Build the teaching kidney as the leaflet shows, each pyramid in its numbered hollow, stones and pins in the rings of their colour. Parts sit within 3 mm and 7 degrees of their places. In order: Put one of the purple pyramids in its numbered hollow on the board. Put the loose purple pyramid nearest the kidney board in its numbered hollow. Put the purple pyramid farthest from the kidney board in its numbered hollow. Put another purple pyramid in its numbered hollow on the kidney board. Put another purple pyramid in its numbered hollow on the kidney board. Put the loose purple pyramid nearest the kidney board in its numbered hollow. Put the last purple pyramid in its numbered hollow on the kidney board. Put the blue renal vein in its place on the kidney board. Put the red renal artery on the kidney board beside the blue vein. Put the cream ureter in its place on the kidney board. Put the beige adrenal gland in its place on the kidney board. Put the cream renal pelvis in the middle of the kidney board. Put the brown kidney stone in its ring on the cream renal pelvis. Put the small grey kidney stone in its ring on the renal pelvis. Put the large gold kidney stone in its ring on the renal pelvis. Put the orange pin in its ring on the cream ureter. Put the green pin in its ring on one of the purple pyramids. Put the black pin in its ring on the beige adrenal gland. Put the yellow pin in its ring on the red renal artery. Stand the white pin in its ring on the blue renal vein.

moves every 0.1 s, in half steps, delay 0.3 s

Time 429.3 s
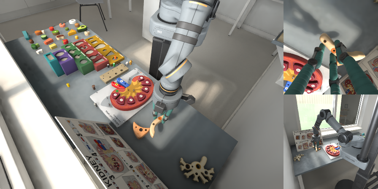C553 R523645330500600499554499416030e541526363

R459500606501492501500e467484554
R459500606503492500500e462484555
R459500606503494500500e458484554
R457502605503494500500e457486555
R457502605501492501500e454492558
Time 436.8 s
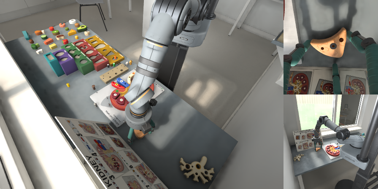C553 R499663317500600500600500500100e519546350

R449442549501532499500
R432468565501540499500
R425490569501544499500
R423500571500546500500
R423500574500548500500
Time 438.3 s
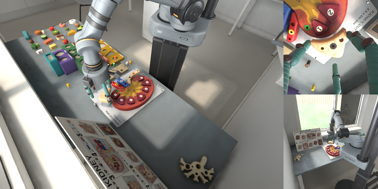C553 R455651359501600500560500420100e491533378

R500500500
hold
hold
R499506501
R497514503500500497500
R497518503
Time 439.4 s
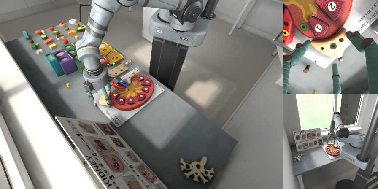C553 R454659360501600500559499419100e487539377

R500508500
hold
hold
R500500500500500500511
hold
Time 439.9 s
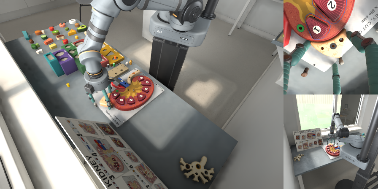C553 R454662360501600500559499419100e486542377

hold
hold
R500492500
R500476500
R506452497500498500500
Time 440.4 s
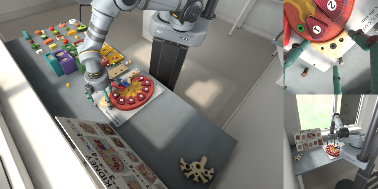C553 R454662360501600500559499419111e486542377

R512428492500494500500
R535428480500484500500
R565450462500472500500
R586476449501462499460
R594492443501458499460
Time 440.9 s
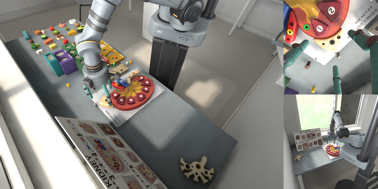C553 R456650359500600500562499421111e489534378

R593498444500458500460
R594500446500458500460e568496468
R594500446500458500460e570500469
R594500446500460500460e565500468
R593500444499458499460e561498469
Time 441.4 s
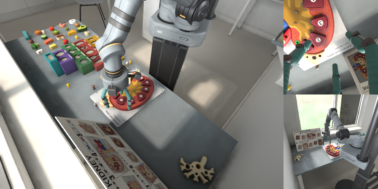C553 R479645345500600500586500448096e506527371

R593500444500458497466e563504471
R593500444500460500500
R594500446500460500500
R596502444499458499500
R593500444499458499500
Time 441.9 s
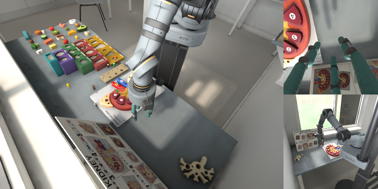C553 R504645330500600501599500485051e524527362

R593500444499458499500
R596500444499458499500
R594500443499458499500
R591500443499458499500
R591500446499458499500
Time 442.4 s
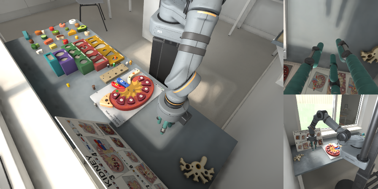C553 R530645314500600501597500524040e541529355

R593500444499458499500
R593500444499458499500
R593502444499458499500
R586514449499462499500
R568534459499470499500
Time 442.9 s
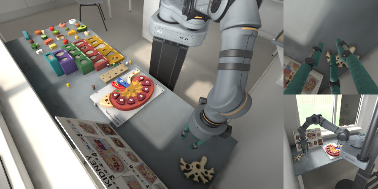C553 R555645299500600501580500559040e556536347

R544544473499480499500
R519542485
R504528493
R498512496
hold
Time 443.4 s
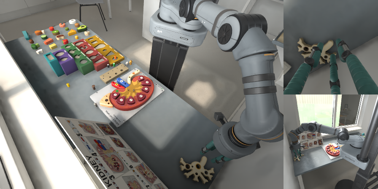C553 R573652289499600501561499579040e566552341

R500500500
hold
hold
R497514494500498500500
R497528492
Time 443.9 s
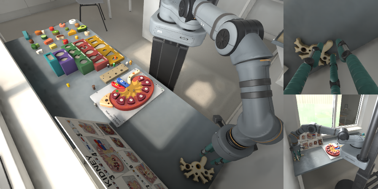C553 R573655288500600500561500579040e566555341

R497536492
R500536494
R498532496
R500526497497500500478
R500516500
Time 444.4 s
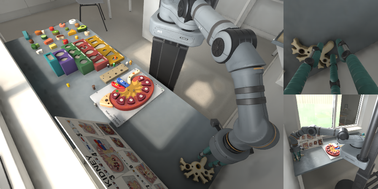C553 R573661287500600501561499580040e565561340

hold
hold
hold
hold
R500496500
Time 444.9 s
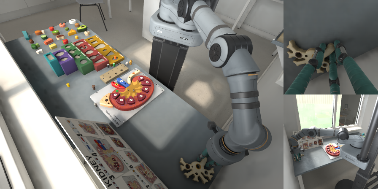C553 R573665287500600500561500580025e565565340

R500482500
R500464500500500500504
R497434503500506500500
R490412510500516500500e503426511
R477420528501538501500
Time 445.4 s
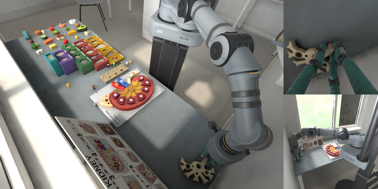C553 R573663287500600499560500580025e565564340

R465448547501560501500
R457474553501572501500
R455490554503576500500
R455498554503578500500
R457500553501578501500
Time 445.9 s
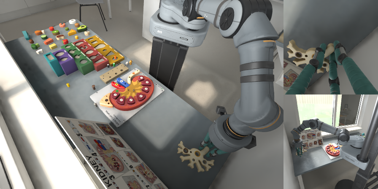C553 R567646294500600499583500555025e565544344

R457500555503576503500
R457500555503576503500
R457500553501576501500e486484533
R457498553501578501500
R457498553501576501500
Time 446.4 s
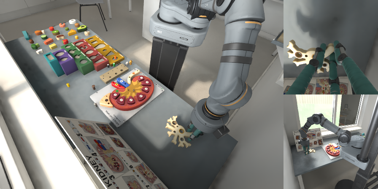C553 R555645308501600500599499487025e560534352

R455500554501576501500
R455500554501576501500
R455500554501578501500
R457498553501576501500
R457500553503576503500
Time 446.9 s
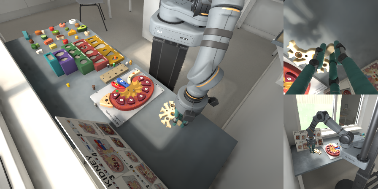C553 R543645322501600499566499425025e555529361

R457500553501576501500
R457500553503576500500
R457498553503576500500
R455498554501578501500e474494531
R457500555501578501500e477494536
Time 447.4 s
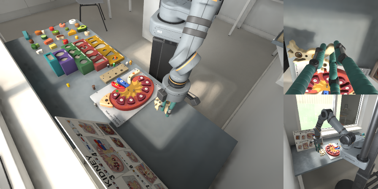C553 R531645337500600499500499400025e548525369

R457500555501576501500
R455500554503576500500
R455500551503576500500
R457500553503576500500
R458498554503578500500
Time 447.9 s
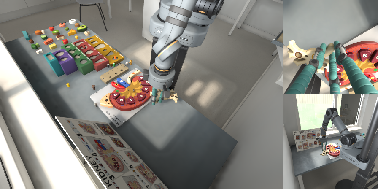C553 R520645352500600499434499425025e540523378

R457498553501578501500
R457500553501576501500
R457500553500576500500
R455500554501576499500e470500535
R455500554501576499500
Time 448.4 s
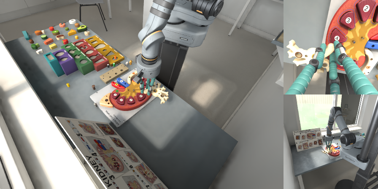C553 R508645366500600500401500488025e531521385

R457500553503576500500
R455500551501578501500
R455500551501576501500
R457506553501574499500
R462512547501568499500
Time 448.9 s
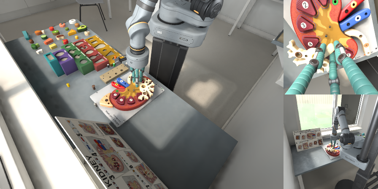C553 R496645380500600500417500556025e523520394

R474522531500546500500
R489526515501520501500
R497516503
R500504500
R500500500500500500500
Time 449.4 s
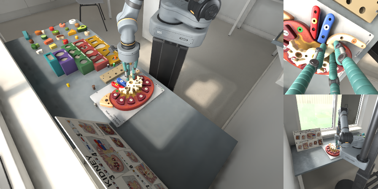C553 R487649392501600500460501592025e513522400

R500500500
hold
hold
R500506500499498501500
R500514500500498503500
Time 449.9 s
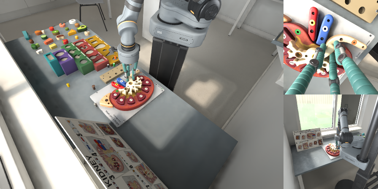C553 R486651392500600500461500592025e512524400

R503518500
R501516499
R500514500e500514503
R499514501
hold
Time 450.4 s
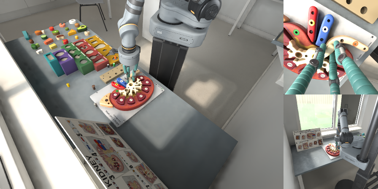C553 R487654392499600501460499592025e511526399

hold
hold
R500500500500500500510
R500500500500500500507
hold
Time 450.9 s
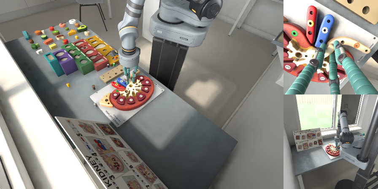C553 R487656392499600501460499592025e511528399

hold
R500498500
R500486500
R499468499
R491446497500494500500
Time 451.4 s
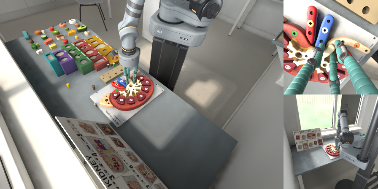C553 R487656392499600501460499592032e511528399

R474434495500484500500
R442450489499466499500
R414476483499450499500
R397492481500442497500
R394498478499440499500
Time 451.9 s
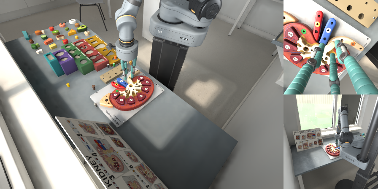C553 R483644391498600500452499588032e514521400

R396500480497440500500
R397502481499440501500
R395504481499440501500
R400510481499442501500
R420530486499454501500
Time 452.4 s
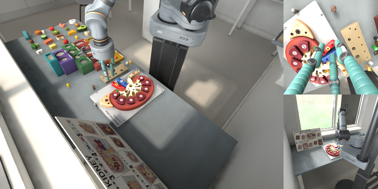C553 R456642386500600500414500551032e499526397

R446548491499468501500
R473546494499482501500e474544495
R490534496
R499520499
hold
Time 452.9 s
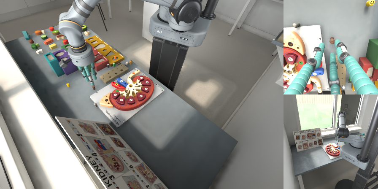C553 R435649383501600501401501512032e480537393

R500500500499500501500
hold
hold
hold
hold
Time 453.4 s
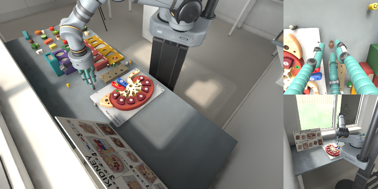C553 R434652382500600500401500510032e479541393

R502512504
R503524508
R502530507
R500530503
R501530501
R500524500
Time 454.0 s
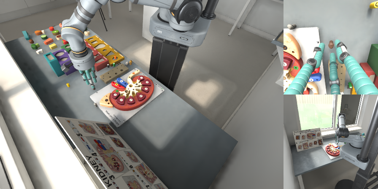C553 R435655383500600500401500510032e479543393

R499512501
R499504501
hold
R500500500500500500477
hold
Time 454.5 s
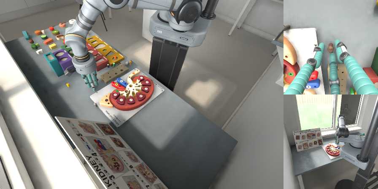C553 R435661383500600500401500510032e477547393

hold
hold
hold
hold
R500496500
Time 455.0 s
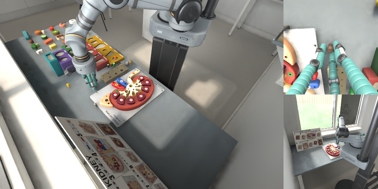C553 R435661384500600500401500510019e477547393

R500482500
R501462499
R507432498
R521412495
R552424485500498500500
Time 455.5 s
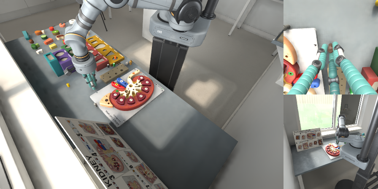C553 R435660384500600500401500510016e477546393

R584454477
R605480472501498499500
R611494472
R611500472503498497500
R609500471
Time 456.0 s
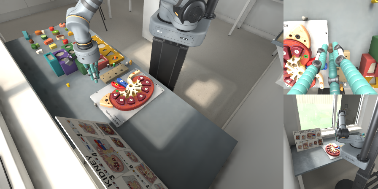C553 R445643381499600499400499509016e490531393

R605502472501498499500e575484490
R597506475
R567514483500498497500
R529522492
R506518497
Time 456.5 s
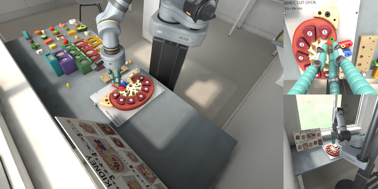C553 R474642373499600500400499508016e510524389

R500506500500500500500
hold
hold
R499508499
R497514500
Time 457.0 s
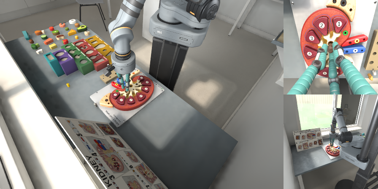C553 R483645370501600500400501507016e514525388

R499516499
R500516500
R500516500
R499516501
R500516500
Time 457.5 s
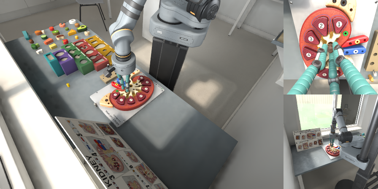C553 R483648370500600500400500507016e514526387

R500514500
hold
hold
R500500500
hold
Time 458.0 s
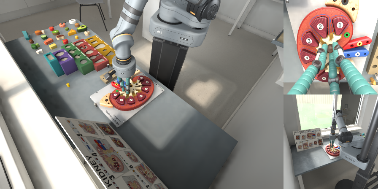C553 R483652370500600500400500507016e512529386

R500500500500500500510
R500500500500500500508
hold
hold
R500498500
R500486500
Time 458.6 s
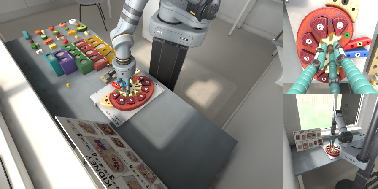C553 R483652370500600500400500507024e512529386

R499470499
R483454492500498500500
R465450484500496500505
R437468471500494500500
R415490462500490500500
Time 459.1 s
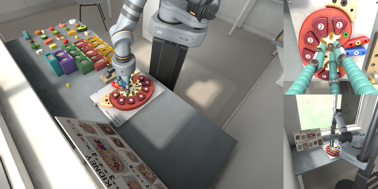C553 R483648370500600500400500507024e513527387

R402500458499490499500
R401502457499490499500
R405504458500490500500
R409512459499490501500
R427532467
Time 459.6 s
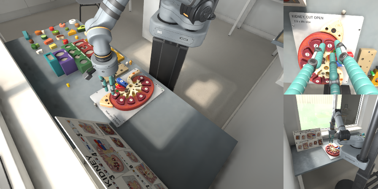C553 R462642361500600500400500500029e504528383

R450550478499496501500
R474548487
R491536495497498503500
R499520499
hold
